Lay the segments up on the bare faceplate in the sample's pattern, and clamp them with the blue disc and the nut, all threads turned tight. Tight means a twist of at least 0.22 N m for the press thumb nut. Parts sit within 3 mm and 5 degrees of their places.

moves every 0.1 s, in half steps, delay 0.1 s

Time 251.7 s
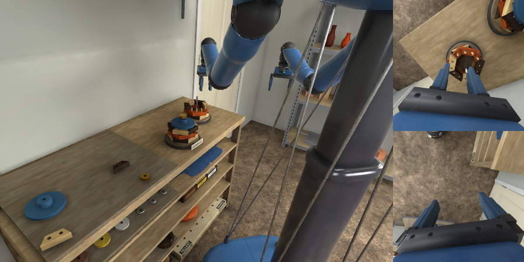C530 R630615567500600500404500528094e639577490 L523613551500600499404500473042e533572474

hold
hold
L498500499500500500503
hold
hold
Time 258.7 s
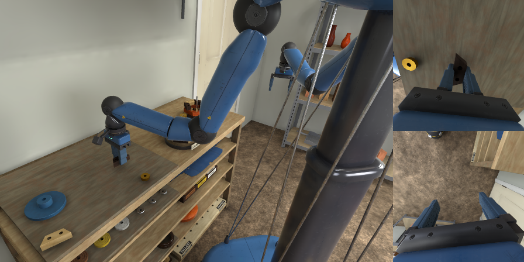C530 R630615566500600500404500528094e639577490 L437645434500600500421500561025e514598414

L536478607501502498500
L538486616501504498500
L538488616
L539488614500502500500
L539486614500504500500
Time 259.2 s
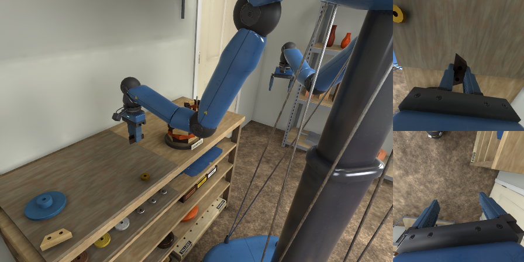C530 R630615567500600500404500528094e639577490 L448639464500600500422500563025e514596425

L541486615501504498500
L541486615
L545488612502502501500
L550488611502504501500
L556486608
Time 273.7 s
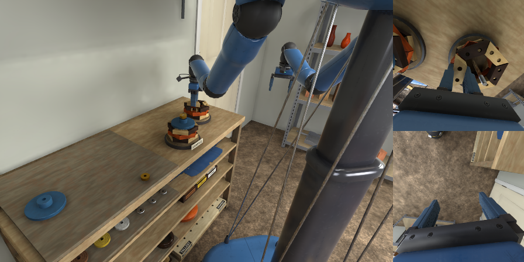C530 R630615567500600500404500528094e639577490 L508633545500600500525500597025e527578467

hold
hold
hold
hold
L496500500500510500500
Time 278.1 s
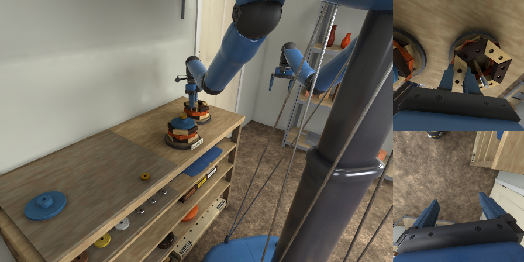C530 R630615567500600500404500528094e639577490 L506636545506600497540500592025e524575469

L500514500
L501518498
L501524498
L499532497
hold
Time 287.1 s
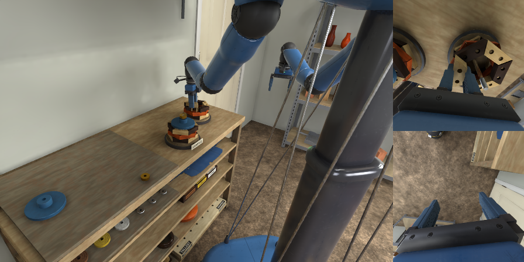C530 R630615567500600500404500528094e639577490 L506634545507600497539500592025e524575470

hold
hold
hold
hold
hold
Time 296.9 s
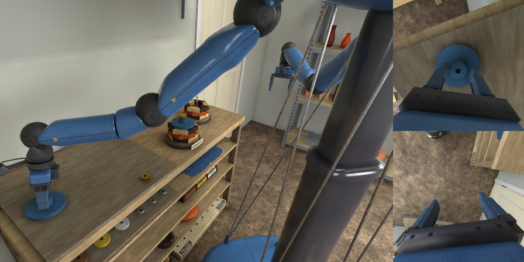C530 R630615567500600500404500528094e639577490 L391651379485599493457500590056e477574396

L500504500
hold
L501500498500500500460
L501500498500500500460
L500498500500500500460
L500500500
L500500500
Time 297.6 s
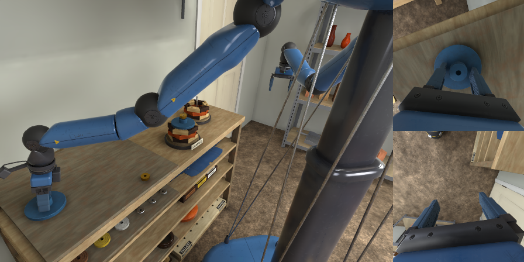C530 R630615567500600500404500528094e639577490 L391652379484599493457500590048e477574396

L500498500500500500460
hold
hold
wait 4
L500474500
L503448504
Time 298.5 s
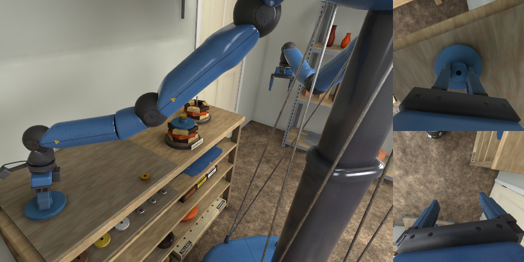C530 R630615567500600500404500528094e639577490 L391652379485599493457500590038e477575396

L515438527
L530438553
L542454581
L551474600
L556482608
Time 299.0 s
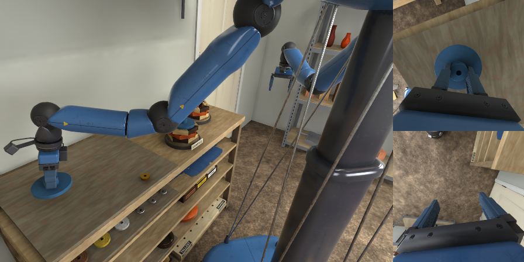C530 R630615567500600500404500528094e639577490 L400636396484598493457500590038e489585404

L556484608
L556484605
L556484605
L556482608
L556482608
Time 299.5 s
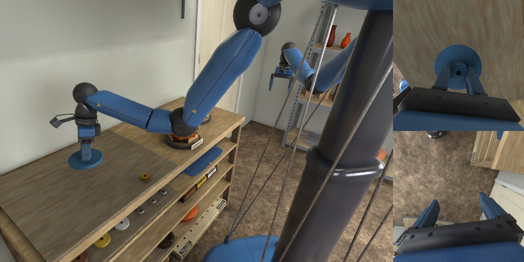C530 R630615567500600500404500528094e639577490 L414632422484598492457500590038e501592414

L556484608
L556484608
L554482608
L555482607
L555482607
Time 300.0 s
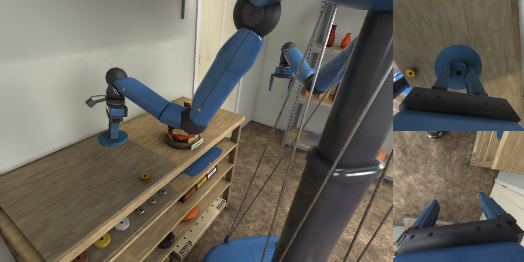C530 R630615567500600500404500528094e639577490 L431626455484598492457500590038e508594424

L555482607
L555482607
L556482605
L556482605502500501500
L557482606503500502500
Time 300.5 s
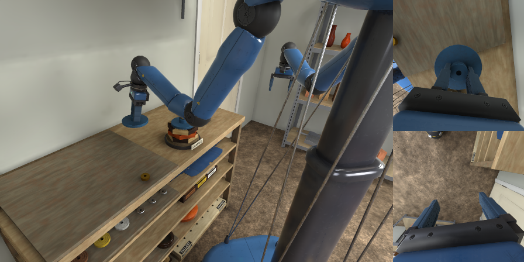C530 R630615567500600500404500528094e639577490 L447622484484598493457500590038e511591436

L558484604
L559484602
L565486601
L569486598
L571488593499500497500
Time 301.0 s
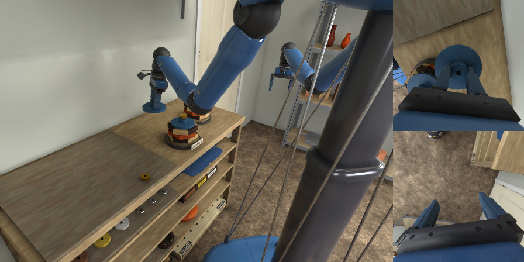C530 R630615567500600500404500528094e639577490 L465618513483598493457499590038e514585452

L575490591
L582492587
L586496583
L587498581
L587498581
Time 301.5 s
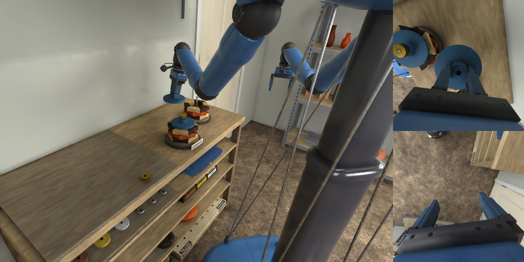C530 R630615567500600500404500528094e639577490 L488617537484598493457500590038e522576467

L588498580
L585498578
L571500565
L555504549
L529504526
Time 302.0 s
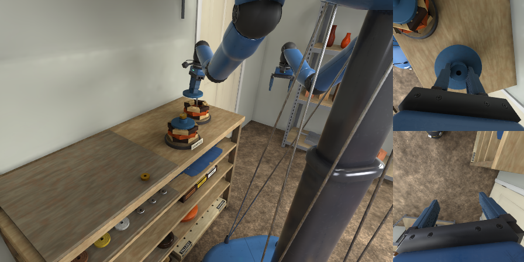C530 R630615567500600500404500528094e639577490 L510617556484598493457500590038e530562481

hold
hold
L499498497498500499500
hold
L500498500
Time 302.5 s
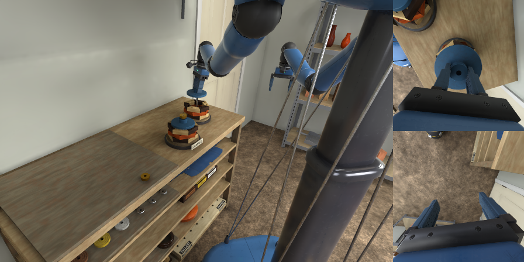C530 R630615567500600500404500528094e639577490 L511617557485599492457501590038e531560482

hold
hold
hold
hold
hold
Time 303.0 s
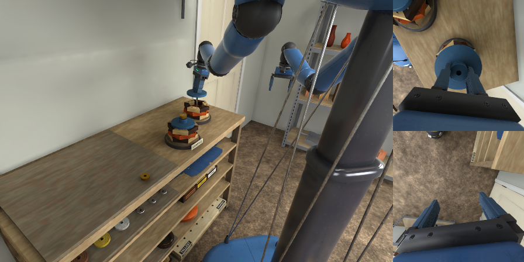C530 R630615567500600500404500528094e639577490 L510617557485599492457501590038e531560482

hold
L501498498
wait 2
L503502499502500501500
L507504499501500503500
L505506498
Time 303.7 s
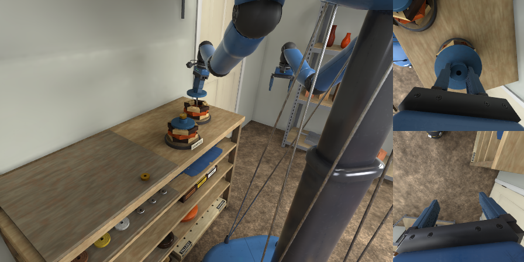C530 R630615567500600500404500528094e639577490 L511618557484598493457500590038e531561482

L503508499
L501510498
L499510497
L498514499
L500520500
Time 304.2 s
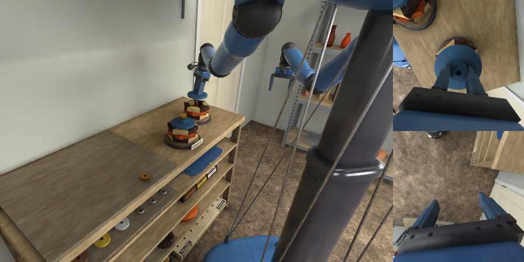C530 R630615567500600500404500528094e639577490 L511621557484598492457500590038e531561482

L500540500
L500556500
L500546500
L501528498
L500510500
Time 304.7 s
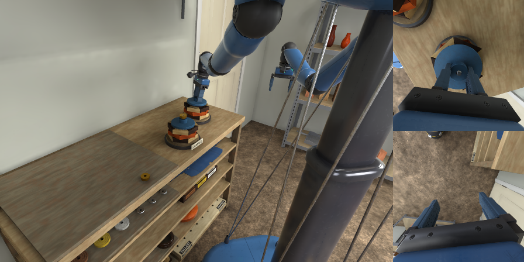C530 R630615567500600500404500528094e639577490 L512633557484598492457500590037e531559483

hold
hold
hold
L501502498500500500517
hold
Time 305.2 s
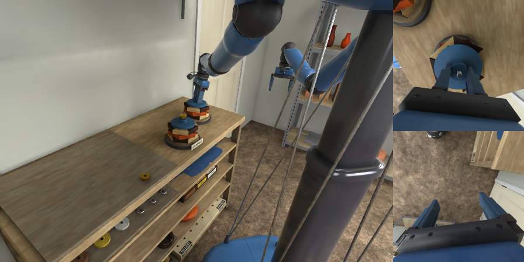C530 R630615567500600500404500528094e639577490 L512633557484598493457500590037e531559483

hold
hold
L500500500
hold
L498502499
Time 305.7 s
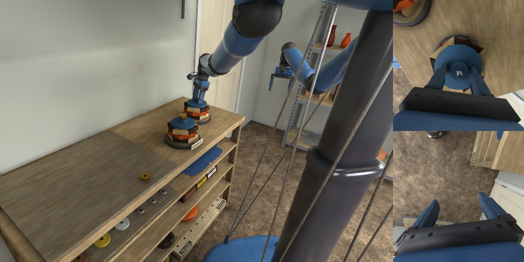C530 R630615566500600500404500528094e639577490 L512633556484598493457500590054e531559483

L499476502
L497452498500498500500
L485444482500484500500
L468450463500466500500
L453470448501450498500
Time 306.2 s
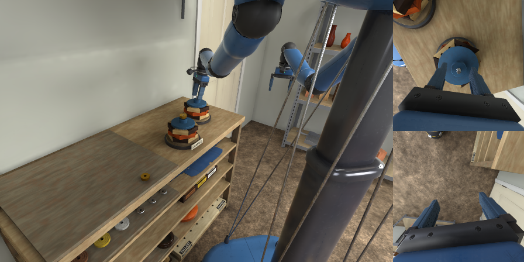C530 R630615567500600500404500528094e639577490 L508622553485598491446499584054e529565479

L444492441502440497496
L440502439501438498500
L442502440501438498500
L445500439503438499500
L445500439504438500500
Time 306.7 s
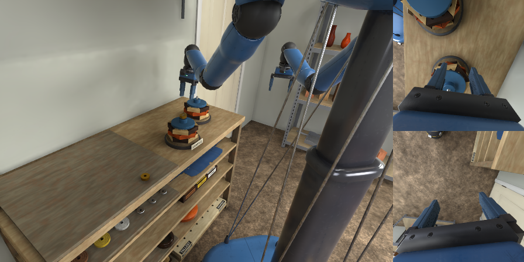C530 R630615567500600500404500528094e639577490 L493621538493599487410499544050e521574469

L442502440507438499500
L441504442509436500500
L442508440509436500500
L444508441511438501500
L449508439510438503500
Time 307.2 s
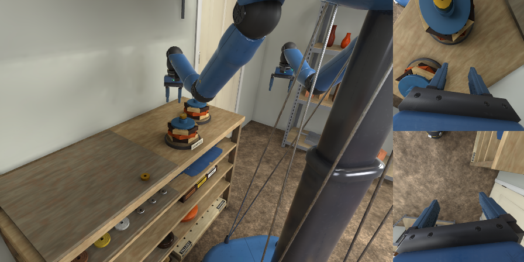C530 R630615567500600500404500528094e639577490 L477622522500600493401498484050e514583455

L457508437511438501500
L465508432509438500500
L470510430509438500500
L474512428507438499500
L480512426505438498500
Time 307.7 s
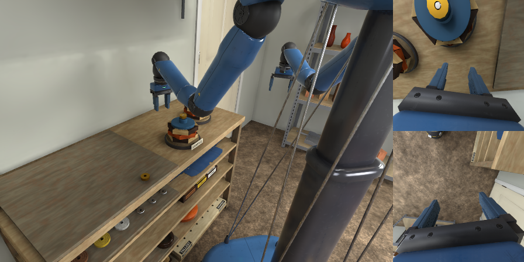C530 R630615567500600500404500528094e639577490 L466625503500600503428502431050e514591440

L481512427504438497500
L481512427504438497500
L483512428502438497500
L486514428500438496500
L488514424500438496500
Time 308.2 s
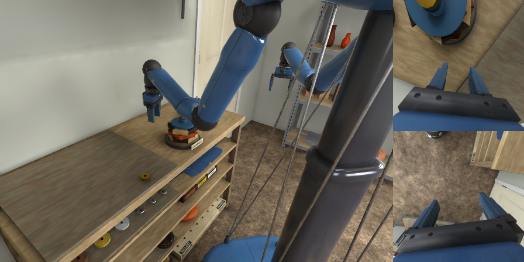C530 R630615567500600500404500528094e639577490 L460629481500600507487506401050e518596427

L490514421499438497500
L492514420501438498500
L492514420500438500500
L497516416498438499500
L503516410499436497500
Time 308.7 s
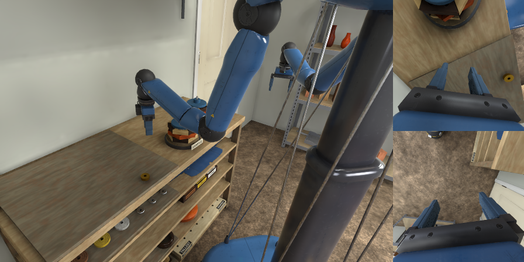C530 R630615567500600500404500528094e639577490 L458633458498600506546507411050e525600416

L511514407497438496500
L516514406496438495500
L519514405496438495500
L518516407497438496500
L516518410496438495500
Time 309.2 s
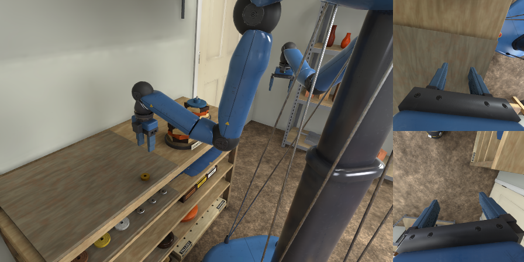C530 R630615567500600500404500528094e639577490 L462637432499600503589503454050e536602408

L511518415495440497500
L505524434497452498500
L502530455498466499500
L502520476498484499500
L499506493497496501500
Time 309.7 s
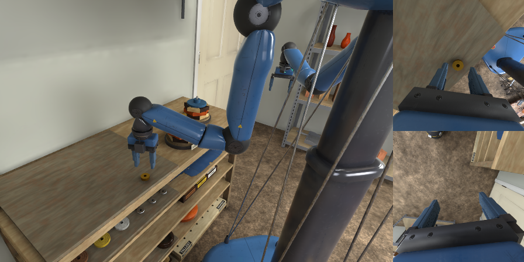C530 R630615567500600500404500528094e639577490 L464643416500600501600500492050e541602407

hold
hold
hold
hold
hold
L500516500
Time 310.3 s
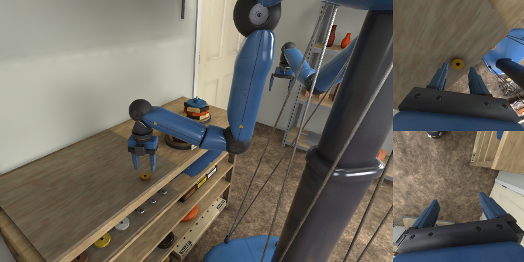C530 R630615567500600500404500528094e639577490 L463644416500600500600500492050e541602407

L499532497
L499538497
L499538497
L498534499
L500528500
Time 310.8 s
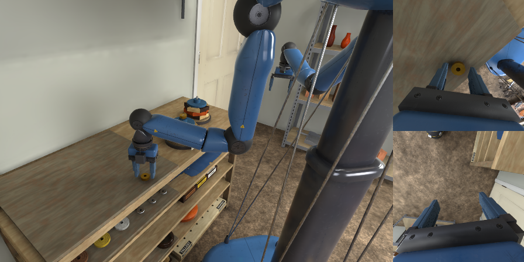C530 R630615567500600500404500528094e639577490 L463654415500600500600500492050e542602406

L500516500500500500500
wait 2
L500498500500500500460
L500498500500500500460
L500500500500500500460
L500500500500500500460
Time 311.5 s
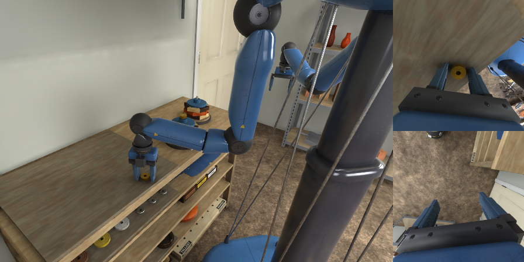C530 R630615567500600500404500528094e639577490 L463655416500600500600500492036e542602406

L500500500500500500490
L500500500500500500490
L500500500500500500490
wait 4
L501476498
L501450503
L499436527
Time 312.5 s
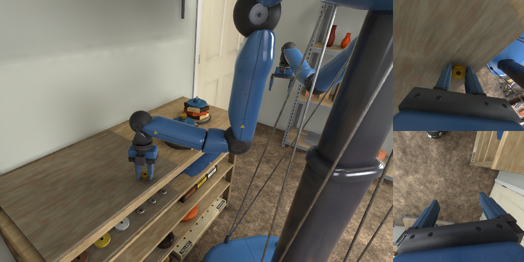C530 R630615567500600500404500528094e639577490 L463650416500600500600500492033e542602406

L497434554
L495448582
L496466605
L491474614502498501500
L487476617503498502500
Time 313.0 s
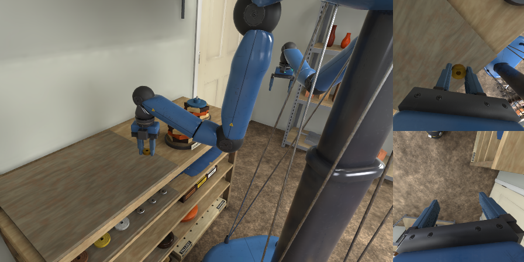C530 R630615567500600500404500528094e639577490 L462637443499600500600501493033e533602410

L485474620504498505500
L488474619504498505500
L493474618505500503500
L499474616505500503500
L505476613505498503500
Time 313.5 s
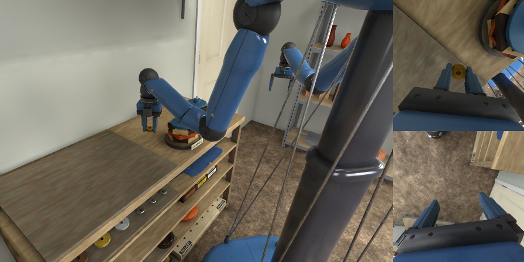C530 R630615567500600500404500528094e639577490 L460630472496600503600504493033e521598423

L512476610504498500500
L520474608501498498500
L526476609497500496500
L531478607497500494500
L540478605497498494500
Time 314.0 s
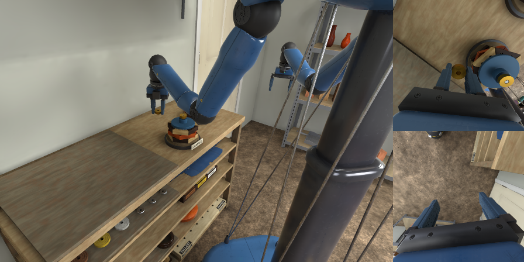C530 R630615567500600500404500528094e639577490 L468624506499600501600501495033e514590442

L550480602
L563482595498500499500
L574484588
L582486583500498500500
L586490580
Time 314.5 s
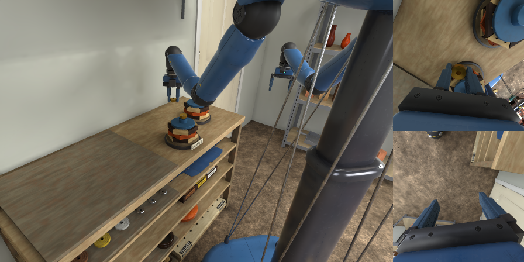C530 R630615567500600500404500528094e639577490 L488620531500600499600500496033e517581459

L586494580
L586496580
L583498577503498499500
L569502564
L551504547
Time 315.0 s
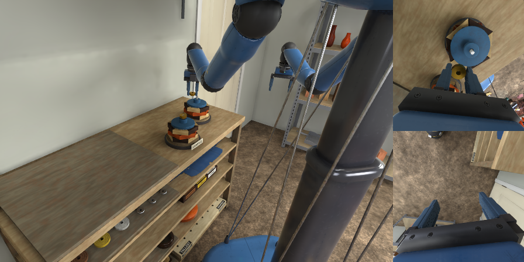C530 R630615567500600500404500528094e639577490 L510620552500600500600500497033e526571473

L527502525
hold
L498498499
hold
hold
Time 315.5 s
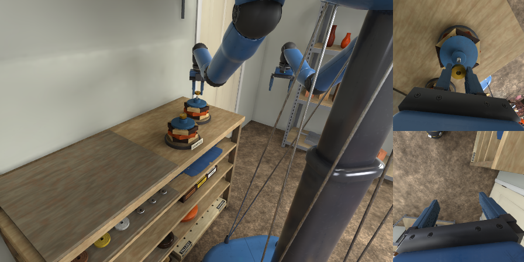C530 R630615567500600500404500528094e639577490 L512620553500600500600500497033e527569475

hold
hold
L500500509
L497502517
L497504517
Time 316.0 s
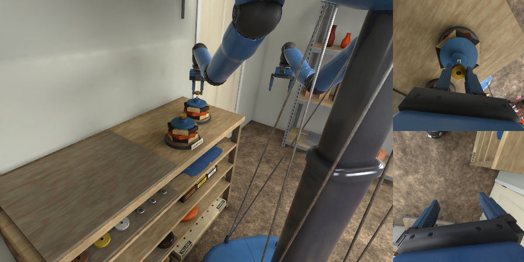C530 R630615567500600500404500528094e639577490 L511621555500600500600500497033e527567477

L499504511
L500504504
L502506501
L500508500
L501510498
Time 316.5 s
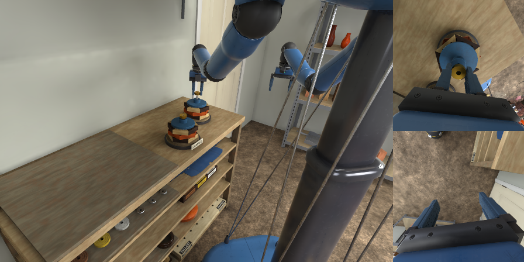C530 R630615567500600500404500528094e639577490 L511623557500600500600500497033e527565479

L500512500
L500512500
L500512500
L500512500
hold
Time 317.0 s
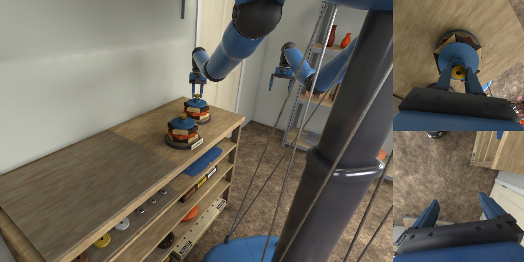C530 R630615567500600500404500528094e639577490 L511626557500600500600500497033e527565478

hold
L500500500500550500500
L500500500500600500500
L500500500500614500500
L500500500500616500500
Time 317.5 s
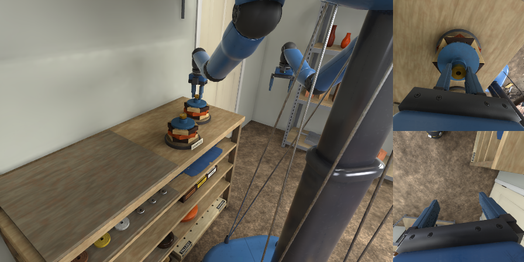C530 R630615567500600500404500528094e639577490 L511626557500600500581500441033e527565479

L500500500500616500500
L500500500500616500500
L500500500500616500500
L500500500500616500500
L500500500500616500500
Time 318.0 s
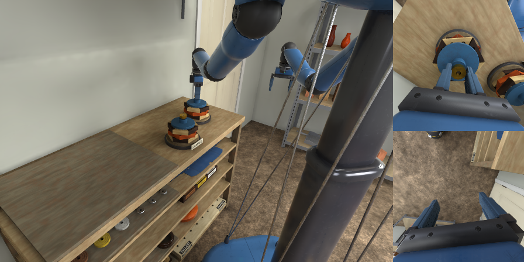C530 R630615567500600500404500528094e639577490 L511627557500600500482500402033e527565479

L500500500500618500500
L500500500500618500500
L500500500500616500500
L500500500500616500500
L500500500500616500500
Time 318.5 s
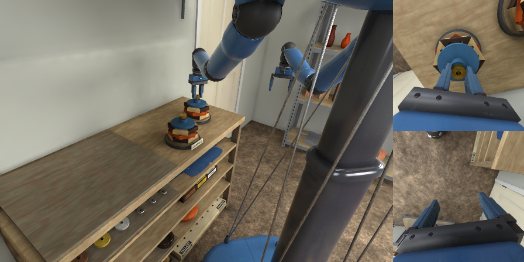C530 R630615567500600500404500528094e639577490 L511627557500600500401500485033e527565479

L500500500500616500500
L500500500500616500500
L500500500500616500500
L500500500500616500500
L500500500500616500500
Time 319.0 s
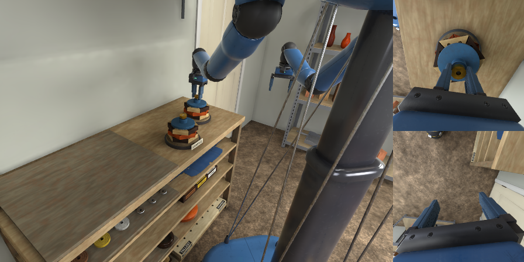C530 R630615567500600500404500528094e639577490 L511627557500600500443500582033e527565479

L500500500500618500500
L500500500498618499500
L500500500498616499500
L500500500500616500500
L500500500500616500500
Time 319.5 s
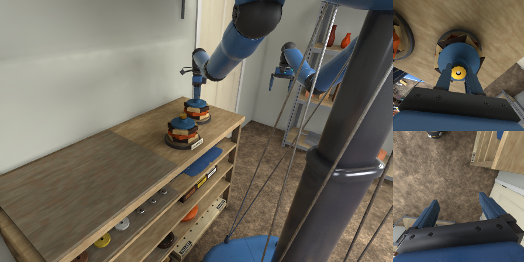C530 R630615567500600500404500528094e639577490 L511627557500600500549500587033e527565479

L500500500500616500500
L500500500500608500500
L500500500500568500500
hold
hold
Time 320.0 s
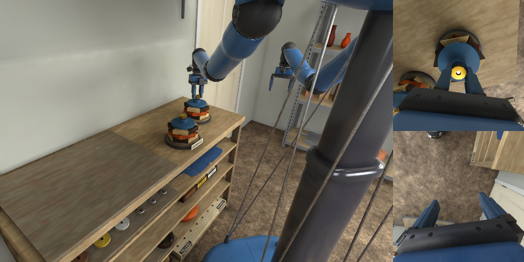C530 R630615567500600500404500528094e639577490 L511627557500600500591500541033e527565479

L500500500500500500500
L500500500500500500510
L500500500500500500509
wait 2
L500500500500492500500
L500500500500450500500
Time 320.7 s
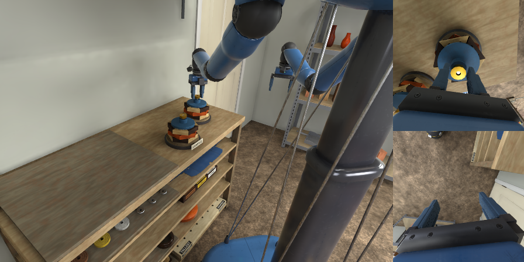C530 R630615567500600500404500528094e639577490 L511627557500600500590500543042e527565479

L500498500500406500500
L498498499500388500500
L499498497500384500500
L501500498500384500500
L500500500500384500500
